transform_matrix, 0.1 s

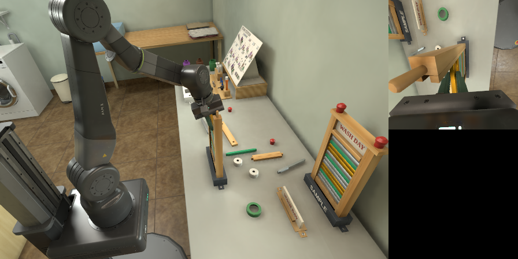R 470 206 271, 25 0 -97, -97 1 -25, 14. Base. Camera 357 -487 814, 4 78 -62, 99 -12 -9
matrix: -0.008 -0.968 0.251 0.470 -1.000 0.007 -0.004 0.206 0.002 -0.251 -0.968 0.271; gripper: 0.014
base: 0.000 0.000 0.000

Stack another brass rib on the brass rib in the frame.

matrix: -0.007 -0.968 0.252 0.470 -1.000 0.007 -0.002 0.206 0.000 -0.252 -0.968 0.251; gripper: 0.000
